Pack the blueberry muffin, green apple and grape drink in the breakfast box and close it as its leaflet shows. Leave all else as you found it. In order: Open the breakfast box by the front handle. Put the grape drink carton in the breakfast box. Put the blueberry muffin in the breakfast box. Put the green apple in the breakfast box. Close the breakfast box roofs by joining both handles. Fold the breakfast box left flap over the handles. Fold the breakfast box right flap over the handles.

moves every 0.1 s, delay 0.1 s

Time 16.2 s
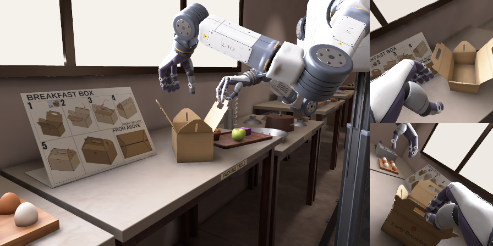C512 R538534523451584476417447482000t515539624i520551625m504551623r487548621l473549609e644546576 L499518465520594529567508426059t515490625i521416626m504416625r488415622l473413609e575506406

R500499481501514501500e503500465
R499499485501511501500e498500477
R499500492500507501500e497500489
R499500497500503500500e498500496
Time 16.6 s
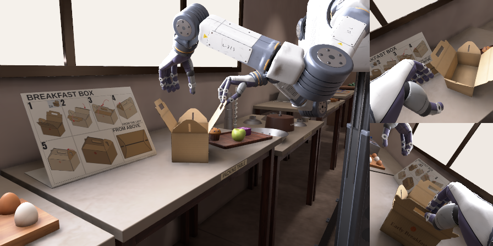C512 R538534516447584486416446497000t515539624i520551625m504551623r487548621l473549609e644546565 L499518465520594529567508426059t515490625i521416626m504416625r488415622l473413609e575506406

hold
hold
hold
hold
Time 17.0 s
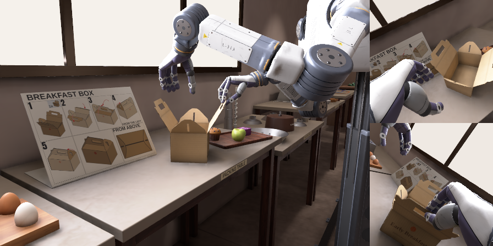C512 R538534516447584487416446498000t515539624i520551625m504551623r487548621l473549609e644546565 L499518466520594529567508426059t515490625i521416626m504416625r488415622l473413609e575506406

hold
R499501501
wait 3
Rt500507498i500494498m500499500r501499500
Rt500499500i500499500m500499500r500499500e496501505
R501500500t500498500i500502500m500502500r500502500l500502500
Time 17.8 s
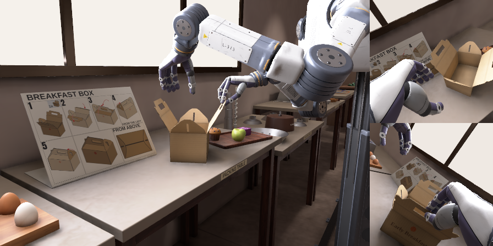C512 R538534516447584487416446498000t515538624i520552626m504551624r487548622l473549609e643546566 L499518466520594529567508426059t515490625i521416626m504416625r488415622l473413609e575506406

R500500500t500496500i500504500m500505500r500503499l500504500
Rt500490500i499513500m500512501r500514500l500514501
Rt500477500i500528500m500523501r499524500l499526500
Rt500469501i500530500m500528502r500535501l500531500
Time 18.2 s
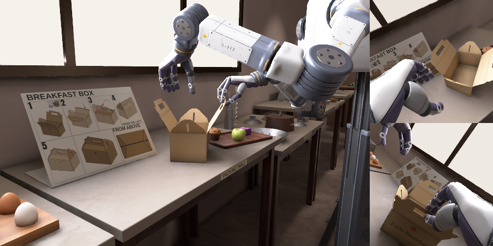C512 R538534516447584487416446498014t515531624i520560626m504559624r487557621l473558610e643546567 L499518466520594529567508426059t515490625i521416626m504416625r488415622l473413609e575506406

Rt500464500i501536499m500537501r501540500l498535495
Rt500474499m500529500r501532499l500524495
Ri501514499m500520499l501514495
Rt500495499i501506499r500507499l501507496
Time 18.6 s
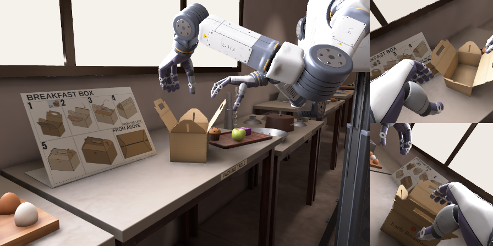C512 R538534516447584487416446498092t515492624i520600625m504599626r487601622l471598606e643546567 L499518466520594529567508426059t515490625i521416626m504416625r488415622l473413609e575506406

Rl500504498
hold
hold
Re497500505
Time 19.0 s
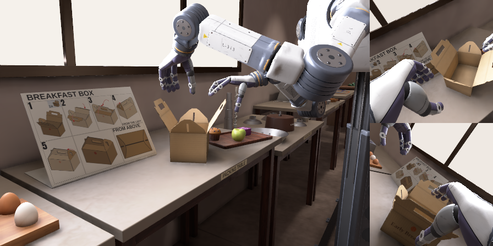C512 R538534516447584487416446498096t515489624i521604625m504604625r487605621l472602603e643546567 L499518466520594529567508426059t515490625i521416626m504416625r488415622l473413609e575506406

R501499500e494500508
R505493501e489501514
R511482503e484501519
R512480514500498498500e480500529
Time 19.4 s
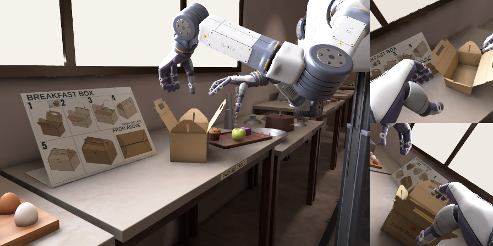C512 R539532516447584487416446498096t515489624i521604625m504604625r487605621l472603603e639546572 L499518466520594529567508426059t515490625i521416626m504416625r488415622l473413609e575506406

R507486531502493494500e479497543
R500498546503488491500e480492558
R494505553503486490500e482485570
R493511556503485489500
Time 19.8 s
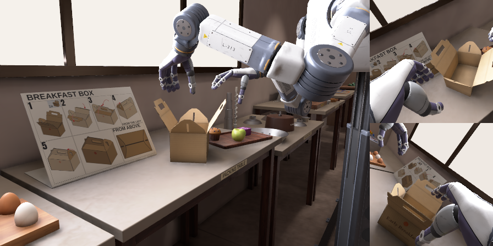C512 R542528529455588484412453487096t515489624i521604625m504604625r487605621l472603603e631543593 L499518465520594529567509426059t515490625i521416626m504416625r488415622l473413609e575506406

R496512555503485489500
R501514555503486489500
R507515554503487489500
R513516553502488490500
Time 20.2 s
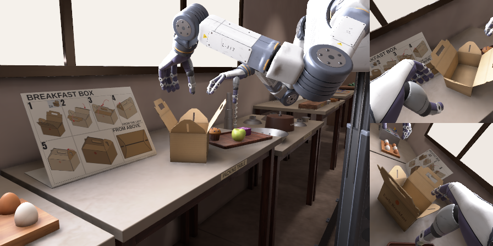C512 R541533551472594481411467468096t515489624i521604625m504604625r487605621l472603603e632529622 L499518466520594529567509426059t515490625i521416626m504416625r488415622l473413609e575506406

R519516550502488490500
R523517549502489491500
R525517548502489492500
R526518546502490492500e525439536
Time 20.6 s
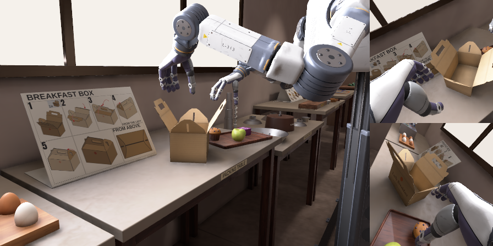C512 R549540571487597481414479453096t515489624i521604625m504604625r487605621l472603603e642507643 L499518466520594529567509426059t515490625i521416626m504416625r488415622l473413609e575506406

R526518547502490492500e519437529
R526518547502490491500
R525518547502490491500
R523524541502491492500
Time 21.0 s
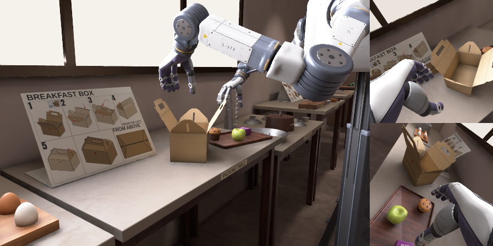C512 R560547590500599483420490441096t515489624i521604625m504604625r487605621l472603603e648482653 L499518466520594529567509426059t515490625i521416626m504416625r488415622l473413609e575506406

R520534533502492494500
R515539520501493495500
R509538509
R504526501501498498500
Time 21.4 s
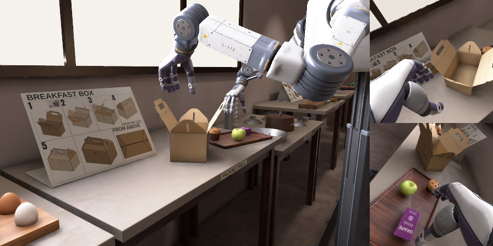C512 R567560601510598485426497433096t515489624i521604625m504604625r487605621l472603603e650485652 L499518466520594529567508426059t515490625i521416626m504416625r488415622l473413609e575506406

R501513498501499499500
hold
hold
hold
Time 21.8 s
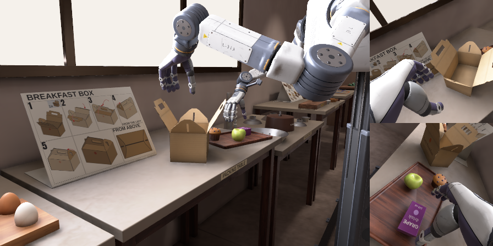C512 R568565601511598486426499432096t515489624i521604625m504604625r487605621l472603603e650488651 L499518466520594529567508426059t515490625i521416626m504416625r488415622l473413609e575506406

hold
hold
R501500501
hold
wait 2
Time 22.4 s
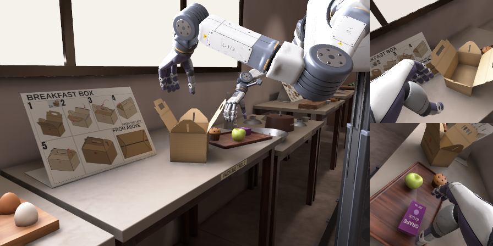C512 R568565601511598486426499432096t515489624i521604625m504604625r487605621l472603603e650488651 L499518466520594529567508426059t515490625i521416626m504416625r488415622l473413609e575506406

R507507497500499500500
R514516494500498500500
R514523493
R508524495
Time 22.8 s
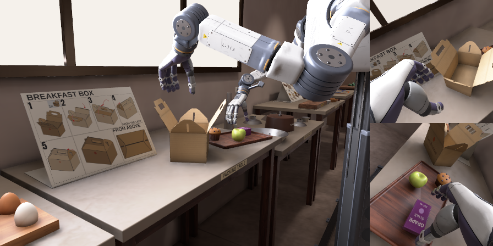C512 R572570600511598486428499431096t515489624i521604625m504604625r487605621l472603603e652490650 L499518466520594529567508426059t515490625i521416626m504416625r488415622l473413609e575506406

R504522497
R502519497
R501517498
R501515497
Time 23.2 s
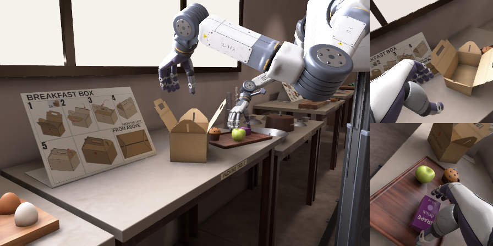C512 R573578598511598486428499431096t515489624i521604625m504604625r487605621l472603603e652496647 L499518466520594529567508426059t515490625i521416626m504416625r488415622l473413609e575506406

R501509498
R501504499
hold
R500500500
hold
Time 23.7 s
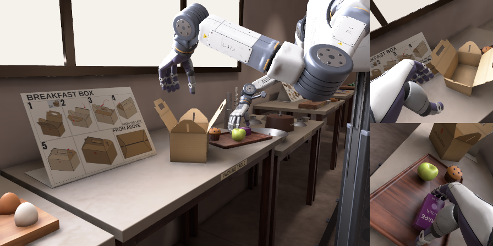C512 R573581598511598486428499431096t515489624i521604625m504604625r487605621l472603603e653498646 L499518466520594529567508426059t515490625i521416626m504416625r488415622l473413609e575506406

hold
Rt500504501i500494501m500495500r500494500l500496502
Ri500493501
Rt500507501i500494500m500495500r500494500
Rt500505500i500496500m500495500r500494500
Rt500504500i500496500m500495500r500494500
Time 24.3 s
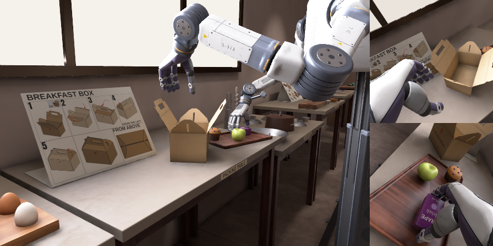C512 R573581598511598486428499431086t515497625i521596625m504598625r487597621l472599605e653498646 L499518466520594529567508426059t515490625i521416626m504416625r488415622l473413609e575506406

Rt500503500i500495500m500495500r500494500
Rt500504500m500495500r500494500l500503498
Rt500504500i500496500m500495500r500494500
Rt500499500i500501500m500495500r500499500l500504498
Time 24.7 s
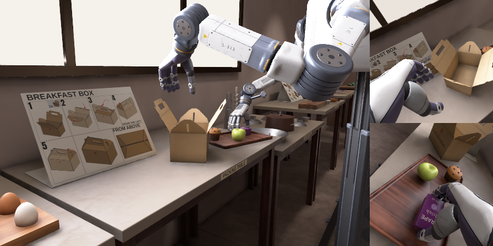C512 R573581598511598486428499431078t515499624i521592625m504592625r487591621l472601604e653498646 L499518466520594529567508426059t515490625i521416626m504416625r488415622l473413609e575506406

Ri500502500m500495500l500503499
Rt500503500i500499500m500500501r500499500l500502499
Rt500509501i500496500m500501500
Rt500514501i500493500m500499500r500498500l500499500
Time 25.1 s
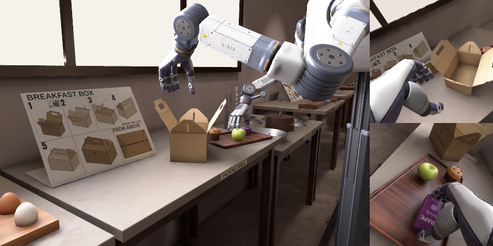C512 R573581598511598486428499431077t515499624i521591625m504591626r487590621l472603603e653498646 L499518466520594529567508426059t515490625i521416626m504416625r488415622l473413609e575506406

Rt500513501m500497499l500499501
R500498500i500494501m500496500r500497500l500498501
R500486500
R500472500m500496500l500501500
R499456500500499500500i500494500l500502499
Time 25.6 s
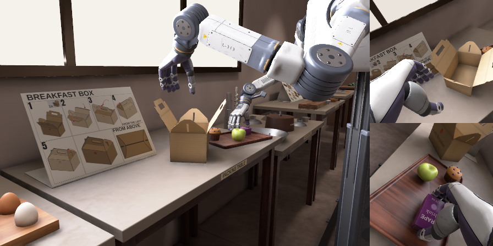C512 R573577598511598486428499431075t516501625i521590626m504590626r487590621l472600605e652494648 L499518466520594529567508426059t515490625i521416626m504416625r488415622l473413609e575506406

R498448497500498500500
R494444492500495500500l500499501
R491446486500491500500
R487446483500489500500
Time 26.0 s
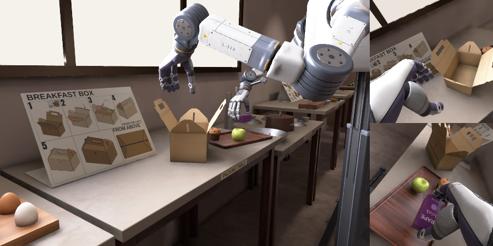C512 R572558596512598487431499428074t516501625i521590626m504590625r487590621l473601604e648478654 L499518466520594529567508426059t515490625i521416626m504416625r488415622l473413609e575506406

R486447481499488500500l500501499
R483450477499488500500e482534493
R480455472499488499500t499511500l500503499
R475466465500488499500l500499501
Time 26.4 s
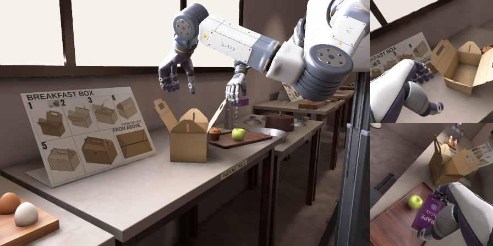C512 R566537588513598489444498417074t516501625i521590626m504590625r487590621l472601604e641488652 L499518466520594529567508426059t515490625i521416626m504416625r488415622l473413609e575506406

R470476459500489500500l499500500
R467487455500490500500l500502499
R466495453500491500500l500499501
R466500452500492500500
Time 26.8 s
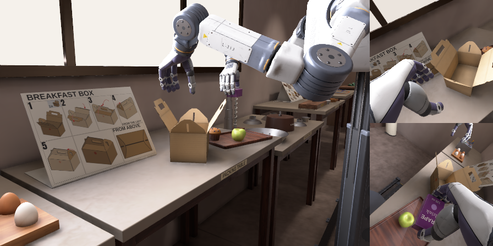C512 R555529572516598491457499410074t515501624i521590626m504590625r487590621l472601604e617506641 L499518466520594529567508426059t515490625i521416626m504416625r488415622l473413609e575506406

R467502452500492501500l500499500
R467502453500493501500
R466503453500493501500l500503499
R466503453500493501500l500487505
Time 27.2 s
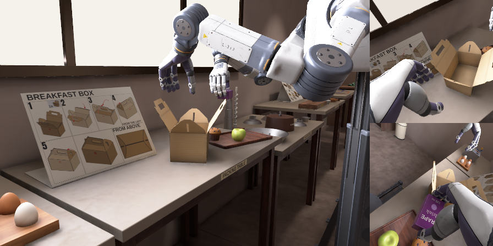C512 R541530553517598493466499406074t515501624i521590626m504590625r487590621l472600604e596512625 L499518466520594529567508426059t515490625i521416626m504416625r488415622l473413609e575506406

R467503452500492501500l500491504
R467502453499492500500l500504498
R467502453499492500500l500495502
R467502453500493501500
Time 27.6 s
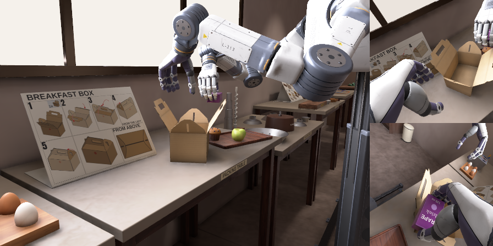C512 R528531534518598495477499403074t515501624i521590626m504590625r487590621l472597606e579512608 L499518466520594529567508426059t515490625i521416626m504416625r488415622l473413609e575506406

R468503454500493501500l500499501
R473502461500494501500l500498501
R479501471499495501500
R489500484l500499500
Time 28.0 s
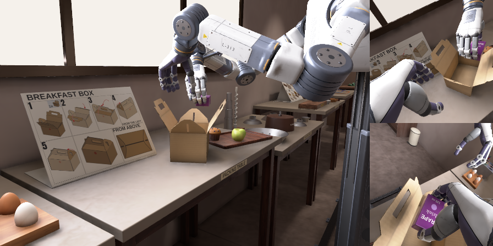C512 R516532517518598497486499401074t515501624i521590626m504590625r487590621l472591609e568507591 L499518465520594529567508426059t515490625i521416626m504416625r488415622l473413609e575506406

R496500495t500511501l501500500
hold
hold
hold
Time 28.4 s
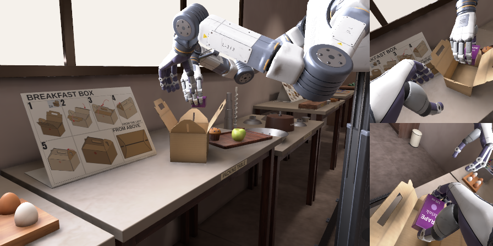C512 R514532515517598496488498401074t515501625i521590626m504590625r487590621l473590609e567507590 L499518466520594529567508426059t515490625i521416626m504416625r488415622l473413609e575506406

R500515500
R500532500
R501546500
R501549499
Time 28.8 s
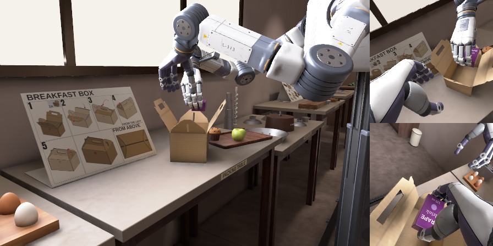C512 R514540515517598496488498401074t515501625i521590626m504590625r487590621l473590609e570510589 L499518465520594529567508426059t515490625i521416626m504416625r488415622l473413609e575506406

R501548500
R500545500
R500542500
R500542500
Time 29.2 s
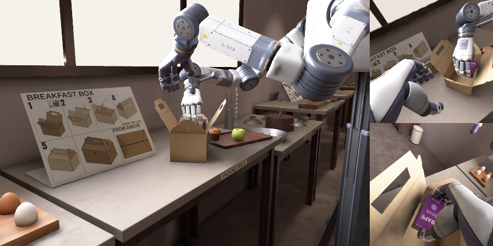C512 R514559515517598496488498401074t515501625i521590626m504590625r487590621l473590609e574516586 L499518466520594529567508426059t515490625i521416626m504416625r488415622l473413609e575506406

R500540500
R500537500
R501529500
R501521500
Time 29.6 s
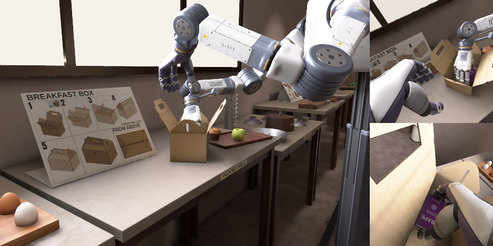C512 R514575515517598496488498401074t515501625i521590626m504590625r487590621l473590609e575519581 L499518466520594529567508426059t515490625i521416626m504416625r488415622l473413609e575506406

R500516500
R500513500
R500508500
hold
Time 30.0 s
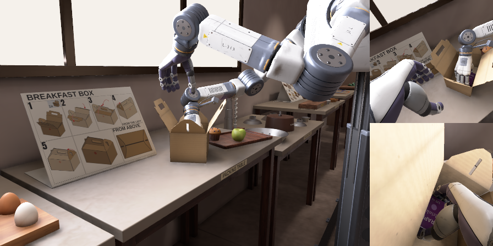C512 R515582515517598496488498401074t515501625i521590626m504590625r487590621l473590609e576520579 L499518466520594529567508426059t515490625i521416626m504416625r488415622l473413609e575506406

hold
Rt501509501i500496501m500498500
Rt500503500i500499500m500499500r500499500
Rt500499500i500501500m500501500r500501500l500501500
Rt500497500i500503500m500503500r500503500l500503499
Rt500495500i500505500m500505500r500505500l500505498
Rt500495500i500507500m500507500r500509500l499508497
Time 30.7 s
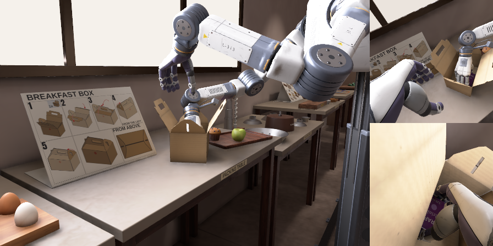C512 R515582515517598496488498401080t515498624i521593626m504592626r487592621l473591608e576520579 L499518466520594529567508426059t515490625i521416626m504416625r488415622l473413609e575506406

Rt500498500i500505500r500507500
Rr500504500l499505498
R500498500
R500486500
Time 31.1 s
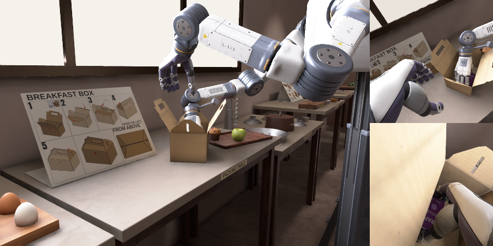C512 R515582515517598496488498401089t515495624i521599626m504598626r487599621l472598606e576520579 L499518466520594529567508426059t515490625i521416626m504416625r488415622l473413609e575506406

R500471500
R499454500
R500445500e491487517
R500440499
